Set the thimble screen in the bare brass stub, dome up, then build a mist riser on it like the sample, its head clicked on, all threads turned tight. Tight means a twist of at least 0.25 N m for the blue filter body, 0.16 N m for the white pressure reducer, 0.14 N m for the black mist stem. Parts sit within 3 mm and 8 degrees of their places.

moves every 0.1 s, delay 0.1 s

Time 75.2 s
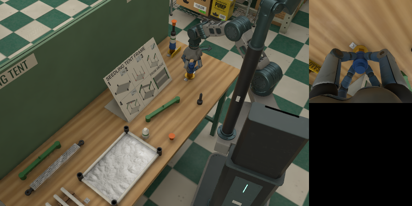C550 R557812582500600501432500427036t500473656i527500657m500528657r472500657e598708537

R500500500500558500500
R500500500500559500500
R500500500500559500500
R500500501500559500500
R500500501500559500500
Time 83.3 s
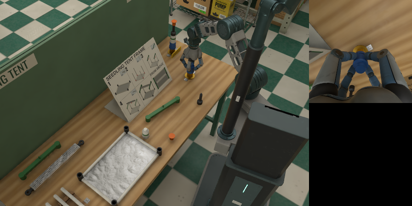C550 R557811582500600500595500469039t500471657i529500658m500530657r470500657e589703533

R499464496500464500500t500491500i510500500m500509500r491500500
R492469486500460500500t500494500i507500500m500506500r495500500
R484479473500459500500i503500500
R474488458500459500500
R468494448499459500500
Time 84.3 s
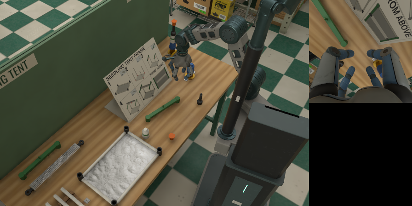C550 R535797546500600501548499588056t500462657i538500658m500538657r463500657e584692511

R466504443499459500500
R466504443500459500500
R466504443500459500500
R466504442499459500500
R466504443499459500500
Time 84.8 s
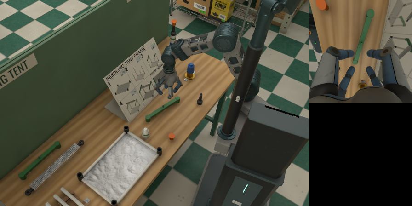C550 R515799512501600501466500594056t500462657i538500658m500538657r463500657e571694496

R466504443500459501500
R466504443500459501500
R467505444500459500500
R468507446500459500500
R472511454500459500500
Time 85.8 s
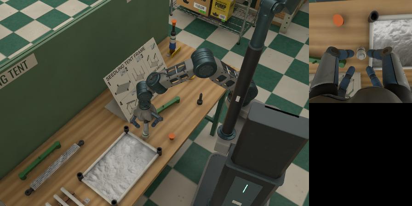C550 R489808468500600501401500484056t500462657i538500658m500538657r463500657e551707475

hold
hold
hold
R501505500
R501512500
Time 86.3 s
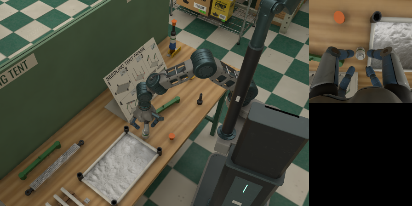C550 R489809468499600500402500483056t500462657i538500658m500538657r463500657e551707475

R500520500
R500525500
R500524500
R500520500500500500500t500504501i495500500m500496501r504500501
R500513500
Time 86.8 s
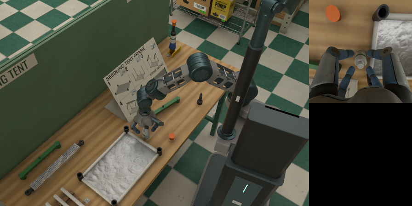C550 R489821468500600500401500483055t500463657i537500658m500537657r463500657e547713474

R501508500t500504500i495500500m500496500r504500500
Rt500506500i495500500m500494500r506500500
Rt500506500i495500500m500494500r506500500
R500500500t500505500i495500500m500495500r505500500
Rt500506500i495500500m500495500r505500500
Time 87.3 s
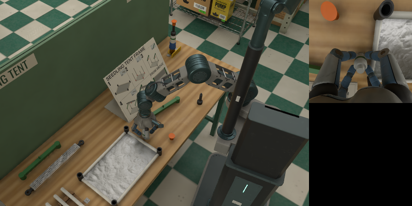C550 R489823468500600500401500483039t500472658i529500658m500529658r471500658e546714474

Rt500506500i495500500m500494500r505500500
Rt500506500i495500500r505500500
Rt500502499i499500499m500498499r502500499
Rt500506497i491500496m500491496r509500496
Rt500511494i484500492m500483492r516500492
Rt500514493i480500490m500479490r520500490
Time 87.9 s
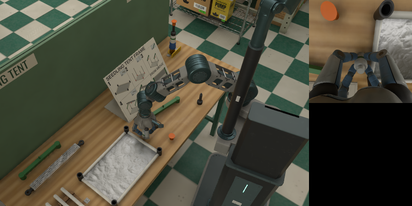C550 R489823468500600500401500483031t500476657i525500657m500526658r475500657e546714474

R500497500i481500491
R500491500
R501483501500499500500
R505474507500494500500
R510469516500487500500
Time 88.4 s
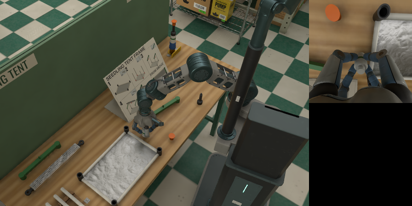C550 R490816469500600500402500479030t500477657i525500657m500526657r475500657e549710475

R520472533500481500500
R528478547500477499500
R533483556500475499500
R535487558500474500500
R536489559500475500500
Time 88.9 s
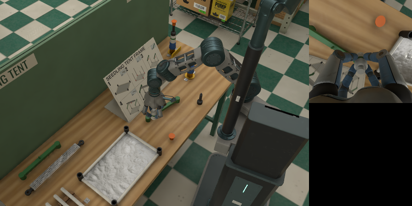C550 R504805494499600500419499441030t500477657i525500657m500526657r476500657e565700491

R536490559500475499500
R535490558500475499500
R535490558500474499500
R535490559501474500500
R535491559501475500500
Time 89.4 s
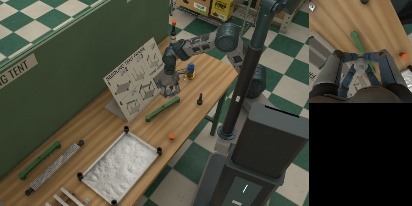C550 R523800526499600500456500410030t500477657i525500657m500526657r476500657e581696507

R536490558500475500500
R536490558500474500500
R535490559501474500500
R535490559501475499500
R535490558500475499500
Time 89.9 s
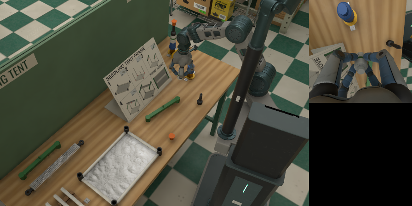C550 R540795554499600500497500400030t500477657i525500657m500526657r476500657e593696518

R533491556500475500500
R529495549500474500500
R524499539501475500500
R515504525501480500500
R508506513501485500500t500512495i482501492m500479490r519501491
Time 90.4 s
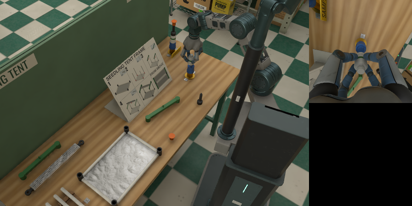C550 R556793581500600499544499410030t500477657i525500657m500526657r476500657e602701532

R503504505
hold
R500500500500500500500
hold
hold
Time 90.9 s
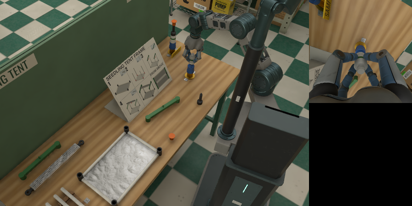C550 R557794582500600500551500414030t500477657i525500657m500525657r476500657e602702533

R500503499500498500500
R499507499500496500500
R499509500500496500500
R500509500500496500500
R500507500
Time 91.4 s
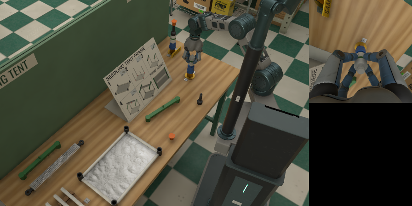C550 R556797582500600500555500416030t500477657i525500657m500525657r476500657e601703533

R500505500500501501500
R500503500500511501500
R500502500500523500500
R500502500500540500500
R500502500500553500500
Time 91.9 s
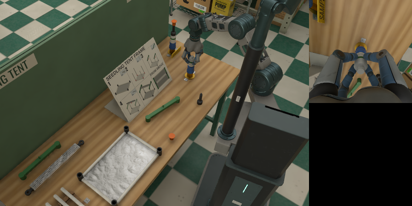C550 R557799582499600500525500403030t500476657i525500657m500525657r476500657e601703534

R500502500500559500500
R501502500500561500500i482501491r519501491
R501502500500561500500i482501491r519501491
R501502500500561500500i482501491r519501491
R500502500500561500500i482501492r519501491
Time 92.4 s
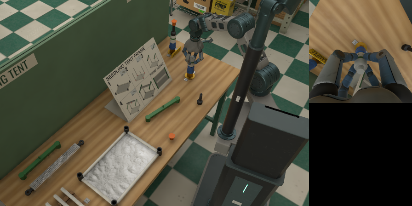C550 R557799582499600501425500434030t500476657i525500657m500525657r476500657e599701533

R500502500499561500500
R500502500499560500500
R500502500500560499500
R500502499500561499500
R500502499500561500500
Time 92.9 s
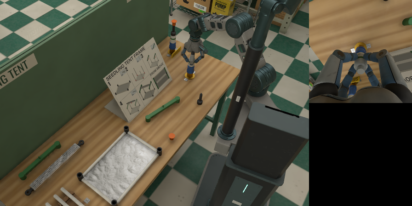C550 R557799582500600501408500538030t500476657i525500657m500525657r476500657e596700532

R500502500500561500500
R500502500500561500500i482501492r519501492
R500502500500561500500i482501492r519501492
R500502500500560500500i482501492m500479489r519501491
R500502500499560500500i482501492r519501491
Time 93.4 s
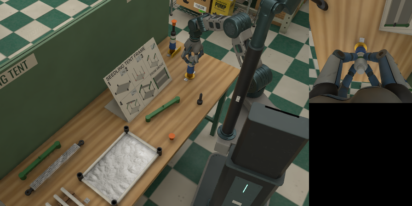C550 R557799582501600501494499600030t500476657i525500657m500525657r476500657e593699530

R500502500500561501500i482501492r519501491
R500502500500561500500i482501492r519501491
R500502500500561500500i482501492r519501491
R500502500500561500500i482501492r519501491
R500502500500560500500t500512495i482501492r519501491
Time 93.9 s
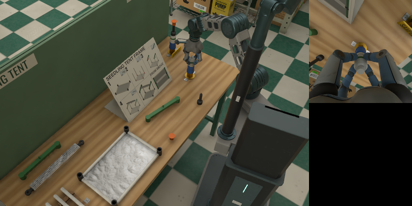C550 R556799582500600500587500549030t500476657i525500657m500525657r476500657e591699529

R500502500500560500500i482501492r519501491
R500502500500561500500i482501492r519501491
R500502500500561500500i482501492r519501491
R500502500500559500500i482501492r519501491
R500502500500548500500i482501492r519501491
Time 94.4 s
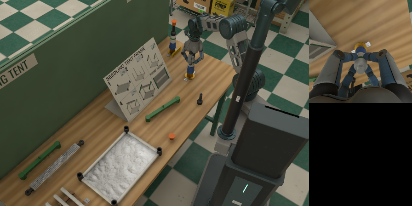C550 R556799582500600500583500444030t500476657i525500657m500525657r476500657e588699528

R500502500500535500500i482501492r519501491
R500502500500519500500i482501492r519501491
R500502500500507500500i482501492r519501491
Ri482501492r519501491
Ri482501492r519501491
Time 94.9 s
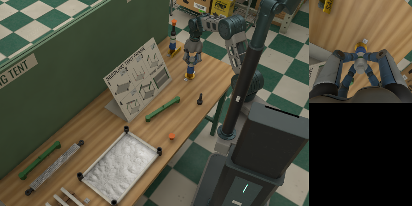C550 R556799582499600500561500421030t500476657i525500657m500525657r476500657e587699527

Rt500509496i486501494m500484493r514501493
R500500500500501500500t500503499i495500498m500495498r505500498
R501499499500499500500t500499500i501500500m500501500r499500500
R501499499500488500500t500497500i503500500m500503500r497500500
R501500499500475500500t500495500i505500500m500505500r495500500
R500500500500460500500t500492500i508500500m500507500r493500500
R500500500500448500500i505500500m500505500
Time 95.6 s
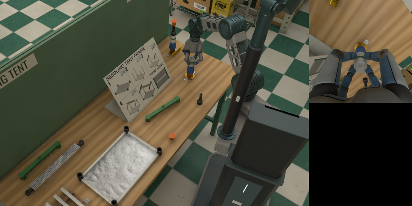C550 R557799582500600500584500446041t500470657i530500657m500530657r470500657e588699527

R500500500500443500500t500496500
R501500500500442500500r499500500
R500499500500442500500t500501500
R500499500500442500500
R500500500500442500500
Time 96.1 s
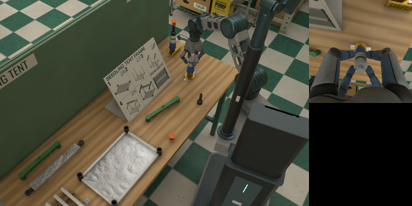C550 R557799582500600500592500539047t500467658i533500657m500533657r467500657e590699529

R501500500500442500500
R500500500500442500500
R500500500500442500500
R500500500500442500500
R500500500499443500500
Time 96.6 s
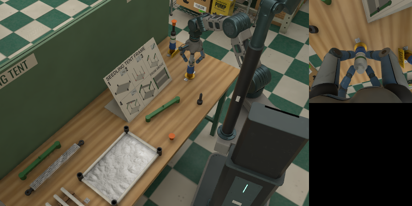C550 R557799582500600501498499600047t500467658i533500657m500533657r467500657e594699531

R500500500499443500500
R500500500500442500500
R501500500500442500500
R500500500500442500500
R500500500500442500500
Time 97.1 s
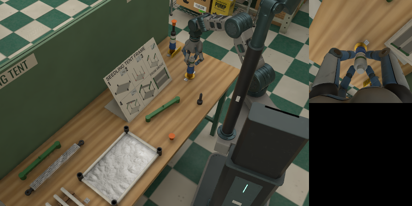C550 R557799582500600500416500555047t500467658i533500657m500533657r467500657e596700532

R500500500500442500500
R501500500500442500500
R500500500500444500500t500505500i496500500m500496500r505500500
R500499500500452500500
R500499499500463500500t500505500i496500500m500496500r505500500
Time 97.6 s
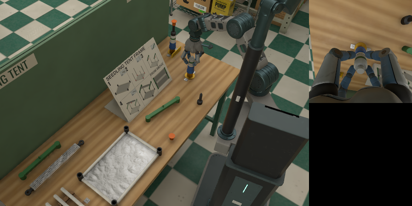C550 R557799582500600500415500447041t500471658i530500657m500531657r470500657e599702533

R500500500500479500500t500505500i496500500m500496500r505500500
Rt500505500i496500500m500496500r505500500
Rt500501500i496500500m500496500r505500500
Ri496500500m500496500r500500499
Rt500502499i499500500m500499500r502500499
R500500500500500500500t500508497i493500497m500493497r509500496
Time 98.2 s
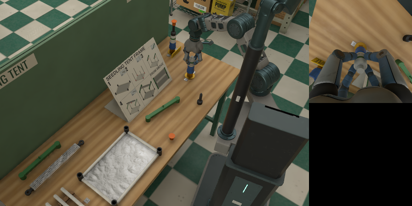C550 R557799582500600500426500432033t500474658i526500658m500526658r474500657e599702533

R500500500500501500500t500512495i487500494m500487494r516500494
R500500500500511500500i487500494
R500500500500525500500t500510496
R500500500500541500500
R500500500500552500500t500511496i486500494m500486494r516500493
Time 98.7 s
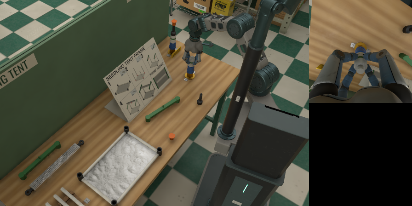C550 R557799582500600500412500453030t500476657i525500657m500525657r476500657e599702533

R500500500500557500500t500512495i484500493m500484493r518500492
R500500500500558500500t500514494i482500491m500482491r520500490
R500500500500558500500
R500500500500558500500
R500500500500558500500t500513494
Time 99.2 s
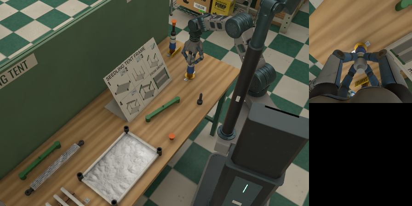C550 R557799582500600500422500563030t500476657i525500657m500525657r476500657e596700532

R500500500500558500500
R500500500500558500500e492498496
R500500500500558500500
R500500500500558500500
R500500500500558500500
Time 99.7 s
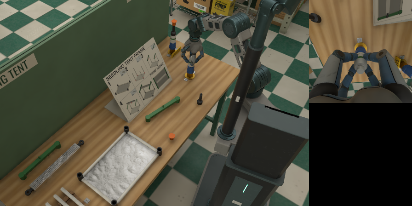C550 R557800582500600500519500598030t500476657i524500657m500525657r476500657e593700530

R500500500500558500500
R500500500501558500500
R500500500501558500500
R500500500500558500500
R500500500500557500500
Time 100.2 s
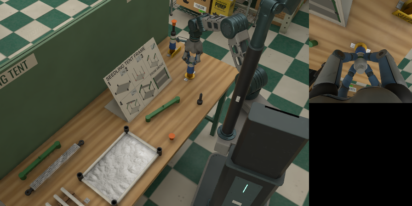C550 R557800582500600500592500539030t500476657i524500657m500525657r476500657e590699529

R500500500500556500500
R500500500500548500500
R501500500500538500500t500510496i486499494m500486494r515499494
R501499500500522500500t500503499i495500498m500495498r505500498
R500499500500506500500t500499500i501500500m500501500r499500500
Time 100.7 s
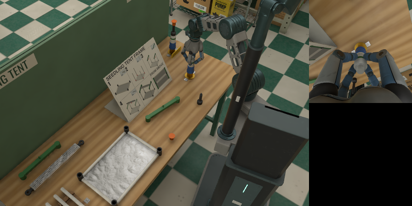C550 R557800582499600500590500456030t500476657i525500657m500525657r476500657e589699528

R500500500500489500500t500497500i503500500m500503500r497500500
R500500500500474500500t500495500i505500500m500505500r495500500
R500500500500459500500t500492500i508500500m500508500r493500500
R500500500500448500500t500494500i505500500m500505500
R501500500500443500500t500497500
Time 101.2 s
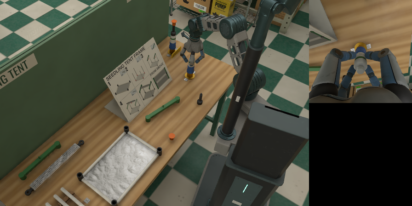C550 R557800582500600499600500508046t500467658i532500657m500533657r468500658e590699529

R501500500500442500500r499500500
R500499500500442500500
R500499500500442500500
R500500500500442500500
R500500500500443500500
